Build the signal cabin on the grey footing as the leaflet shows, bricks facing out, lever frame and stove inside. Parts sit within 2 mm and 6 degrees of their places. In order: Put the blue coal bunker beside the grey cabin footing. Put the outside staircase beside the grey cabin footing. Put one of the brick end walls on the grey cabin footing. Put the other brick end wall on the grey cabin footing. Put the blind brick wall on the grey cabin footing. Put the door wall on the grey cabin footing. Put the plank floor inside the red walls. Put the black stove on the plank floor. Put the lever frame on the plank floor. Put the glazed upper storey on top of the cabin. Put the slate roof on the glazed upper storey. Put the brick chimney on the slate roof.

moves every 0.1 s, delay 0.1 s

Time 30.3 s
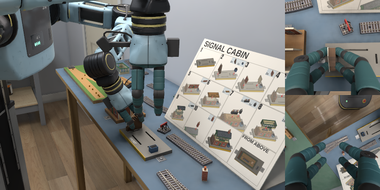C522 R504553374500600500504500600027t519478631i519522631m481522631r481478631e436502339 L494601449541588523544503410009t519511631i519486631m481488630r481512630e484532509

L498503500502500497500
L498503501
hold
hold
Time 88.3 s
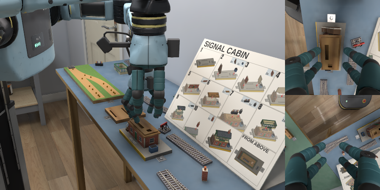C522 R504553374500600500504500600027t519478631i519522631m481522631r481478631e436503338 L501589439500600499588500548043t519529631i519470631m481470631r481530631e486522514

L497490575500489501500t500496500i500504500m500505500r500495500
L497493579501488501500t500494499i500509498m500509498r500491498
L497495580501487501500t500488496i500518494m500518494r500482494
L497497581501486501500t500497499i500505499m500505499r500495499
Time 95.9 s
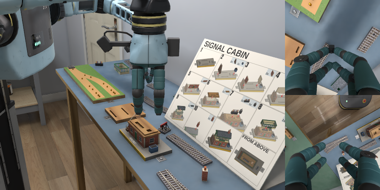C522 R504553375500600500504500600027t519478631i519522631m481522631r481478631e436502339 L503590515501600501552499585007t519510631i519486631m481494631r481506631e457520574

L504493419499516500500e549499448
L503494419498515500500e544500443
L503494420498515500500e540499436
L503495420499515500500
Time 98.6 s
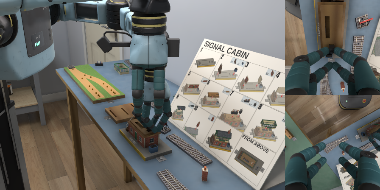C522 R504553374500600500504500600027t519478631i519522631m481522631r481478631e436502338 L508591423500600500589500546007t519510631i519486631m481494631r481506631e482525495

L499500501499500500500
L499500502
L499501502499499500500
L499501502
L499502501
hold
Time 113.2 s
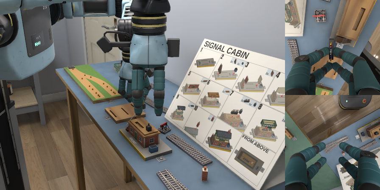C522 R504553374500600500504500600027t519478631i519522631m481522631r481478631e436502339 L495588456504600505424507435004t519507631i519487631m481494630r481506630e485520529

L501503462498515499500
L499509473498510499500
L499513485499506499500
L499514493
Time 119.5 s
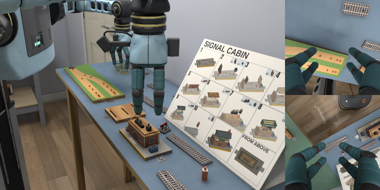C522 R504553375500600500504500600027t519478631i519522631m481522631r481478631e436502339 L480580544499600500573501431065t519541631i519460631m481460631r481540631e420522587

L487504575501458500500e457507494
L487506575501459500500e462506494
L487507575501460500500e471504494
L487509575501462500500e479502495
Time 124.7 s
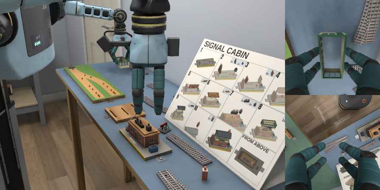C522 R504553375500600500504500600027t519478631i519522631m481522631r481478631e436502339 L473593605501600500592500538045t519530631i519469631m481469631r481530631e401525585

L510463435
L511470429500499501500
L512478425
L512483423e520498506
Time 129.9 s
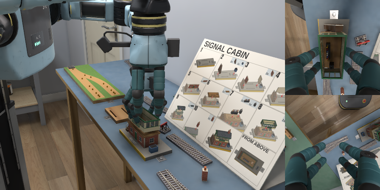C522 R504553374500600500504500600027t519478631i519522631m481522631r481478631e436502339 L501590436494600492589509546045t519530631i519469631m481469631r481530631e486525514

L497501498504500497500
L497502498506500496500
L498503498507500495500
L499502500
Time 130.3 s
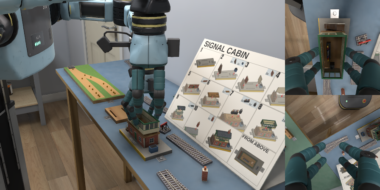C522 R504553374500600500504500600027t519478631i519522631m481522631r481478631e436502339 L501591435497600496589505546045t519530631i519469631m481469631r481530631e485524511

L499501501503500498500
L499501503
hold
L499500502
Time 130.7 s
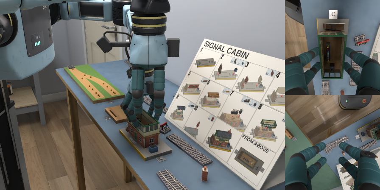C522 R504553374500600500504500600027t519478631i519522631m481522631r481478631e436502339 L501592435500600501589500546045t519530631i519469631m481469631r481530631e485524508

hold
hold
Lt500496500i499507499m499507499r499494499
Lt499500500i500500501m500499500r500499500
Lt500502500i500498500m500498500r500502500
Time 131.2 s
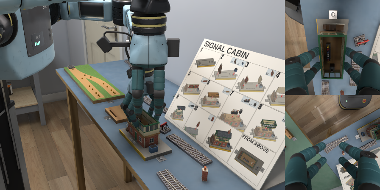C522 R504553374500600500504500600027t519478631i519522631m481522631r481478631e436502339 L501592435500600501589500546046t519531631i519469631m481469631r481531631e485524509

Lt500504500i500496500m500496500r500504500
Lt500507500i500494500m500494500r500507500
Lt500506500i500494500r500507500
Li500497500r500504500
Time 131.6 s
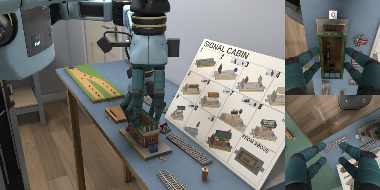C522 R504553374500600500504500600027t519478631i519522631m481522631r481478631e436502339 L501592435500600501589500546056t518536631i519464631m481464631r481535631e485524509

Lm500499500
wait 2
L499490501t500505500i500494500m500494500r500506500
L499480504
L501470518m500495500
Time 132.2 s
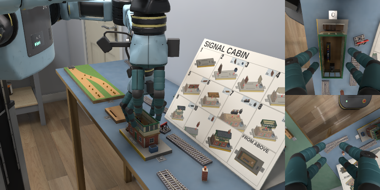C522 R504553374500600500504500600027t519478631i519522631m481522631r481478631e436502339 L501590435500600501589500546064t518540631i519460631m481460631r481540631e485524509

L503466536
L508471556
L513479570
L517487578
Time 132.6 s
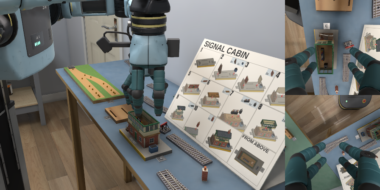C522 R504553374500600500504500600027t519478631i519522631m481522631r481478631e436502339 L503580447500600500589500546070t518543631i519457631m481457631r481543631e486518519

L520493581
L523498580501499501500
L526502579e478498554
L531508576
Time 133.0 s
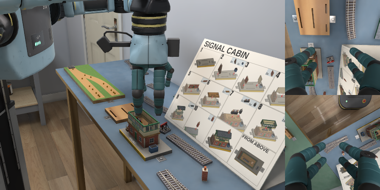C522 R504553374500600500504500600027t519478631i519522631m481522631r481478631e436502339 L510578473500600500589500546070t518543631i519456631m481457631r481543631e482517541

L537514572
L544522565
L549528558
L552533547
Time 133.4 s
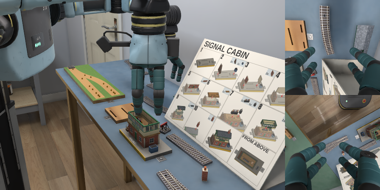C522 R504553375500600500504500600027t519478631i519522631m481522631r481478631e436502339 L523583496499600500588501547070t518543631i519456631m481457631r481543631e475518554

L551534538
L543530526
L532523517500500498500
L519514509
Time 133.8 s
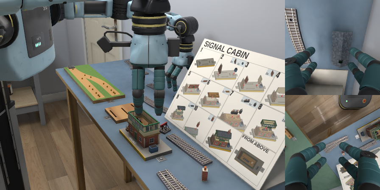C522 R504553375500600500504500600027t519478631i519522631m481522631r481478631e436502339 L540594508498600500588502547071t518543631i519456631m481457631r481543631e477524551

hold
hold
hold
hold
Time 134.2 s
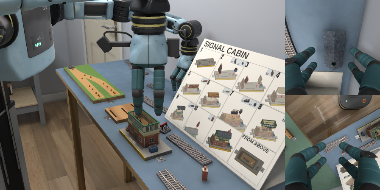C522 R504553374500600500504500600027t519478631i519522631m481522631r481478631e436502339 L543596509499600500588500547071t518543631i519456631m481457631r481543631e479526548

hold
L501507500
L503515500500501499500
L503522500
L502525500
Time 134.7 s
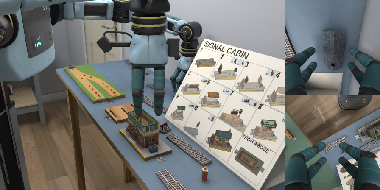C522 R504553374500600500504500600027t519478631i519522631m481522631r481478631e436502339 L544598509500600500588500547071t518543631i519456631m481457631r481543631e479527547

L500524500
L499520500
L499513501
hold
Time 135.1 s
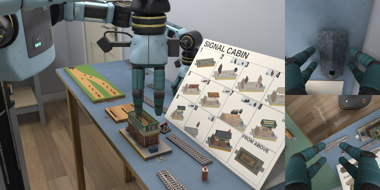C522 R504553374500600500504500600027t519478631i519522631m481522631r481478631e436502339 L545607509500600500589500546071t518543631i519456631m481457631r481543631e480531545

hold
hold
hold
Lt500494500i500505500m500505500r500495500
hold
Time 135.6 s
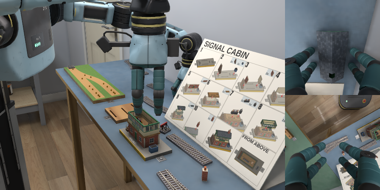C522 R504553374500600500504500600027t519478631i519522631m481522631r481478631e436502339 L545608509500600500589500546071t518543631i519456631m481456631r481543631e480531544

hold
Lt500495500i500505500m500505500r500495500
Lt500495500i500505500m500505500r500495500
Lt500495500i500505500m500505500r500495500
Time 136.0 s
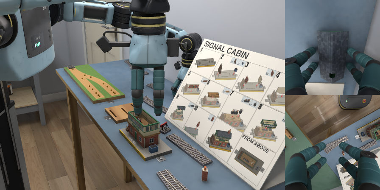C522 R504553374500600500504500600027t519478631i519522631m481522631r481478631e436502339 L545608509500600500589500546062t518537631i519459631m481459631r481539631e480531544

Lt500495500i500505500m500505500r500495500
Lt500495500i500505500m500505500r500495500
Lt500495500i500505500m500505500r500495500
Lt500501500i500501500m500501500r500495500
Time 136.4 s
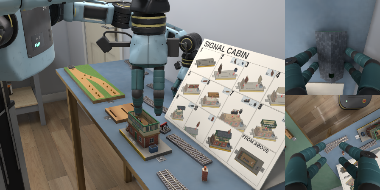C522 R504553374500600500504500600027t519478631i519522631m481522631r481478631e436502339 L545608509500600500589500546056t518533631i519461631m481462631r481534631e480531544

Lt500499500i500502500m500502500r500498500
Lt500497500i500505500m500505500r500496500
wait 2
L497495502
L495487503
L490475505
L483464505
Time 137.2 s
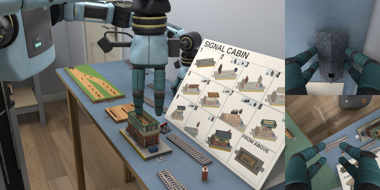C522 R504553374500600500504500600027t519478631i519522631m481522631r481478631e436502339 L544606509501600500589499546055t518533631i519462631m481462631r481533631e479531545

L474458500
L466457493
L460461484e490479519
L457467476
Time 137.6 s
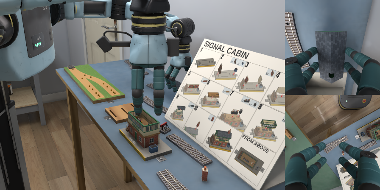C522 R504553375500600500504500600027t519478631i519522631m481522631r481478631e436502339 L536593509502600500589499546055t518533631i519462631m481462631r481533631e476525554

L456474470
L456479465
L456483461
L458485458500501501500
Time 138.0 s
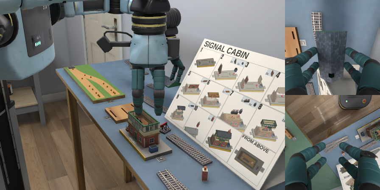C522 R504553374500600500504500600027t519478631i519522631m481522631r481478631e436502339 L522584499502600500589498546055t518533631i519462631m481462631r481533631e473519558

L462486455
L467487452
L478486448
L488486445499501501500
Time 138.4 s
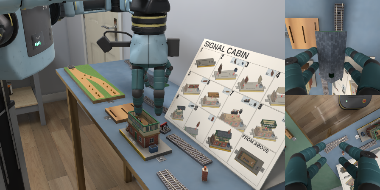C522 R504553375500600500504500600027t519478631i519522631m481522631r481478631e436502339 L510580484501600501589499545055t518533631i519462631m481462631r481533631e476517554

L498487443
L503489442499501500500
L501492442e515496447
L495495442e511495447
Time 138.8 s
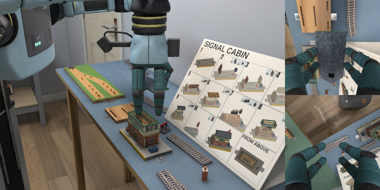C522 R504553374500600500504500600027t519478631i519522631m481522631r481478631e436502339 L509576464500600501590499545055t518533631i519462631m481462631r481533631e482516539

L490498443
L487502444
L487507448
L488513454
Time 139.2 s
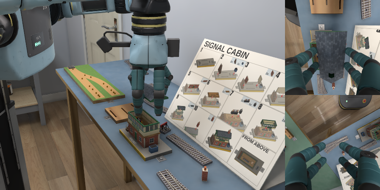C522 R504553374500600500504500600027t519478631i519522631m481522631r481478631e436502339 L506576445500600501590499544055t518533631i519462631m481462631r481533631e485515521

L490517467
L491518480
L493513491
hold
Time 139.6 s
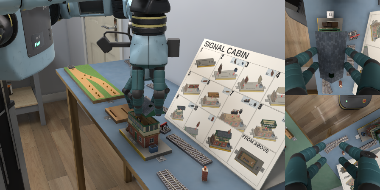C522 R504553374500600500504500600027t519478631i519522631m481522631r481478631e436502339 L503581434500600501590499544055t518533631i519462631m481462631r481533631e485518508

L498502500
hold
hold
hold
L498502503497500501500
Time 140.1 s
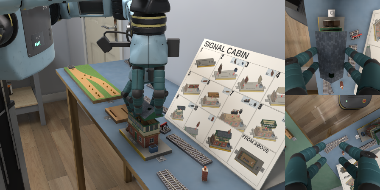C522 R504553374500600500504500600027t519478631i519522631m481522631r481478631e436502339 L502582433501600500590499544055t518533631i519462631m481462631r481533631e485519507

L497505505495500503500
L497507507493500504500
L497508507493500504500
L497507505
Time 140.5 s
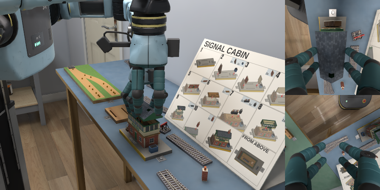C522 R504553374500600500504500600027t519478631i519522631m481522631r481478631e436502339 L502584434498600496590503544055t518533631i519462631m481462631r481533631e485520511

L497506503
L499505502
hold
L500502503
